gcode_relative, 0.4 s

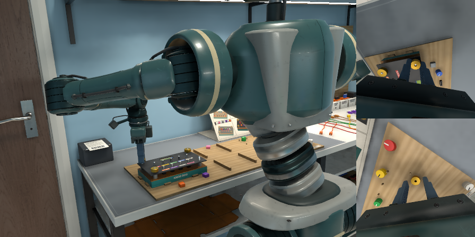R 449 -461 41, 0 0 -100, -73 -69 0, 38. L 435 205 76, 0 0 -100, 90 -43 0, 23. Base. Camera -488 539 448, 86 -45 -24, -48 -88 -6

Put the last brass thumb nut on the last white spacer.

T1 G91 G1 X-0.2 Y1.0 Z-14.1
T2 G91 G1 X0.0 Y0.0 Z0.0 A0.0 B0.0 C0.0 S0.2
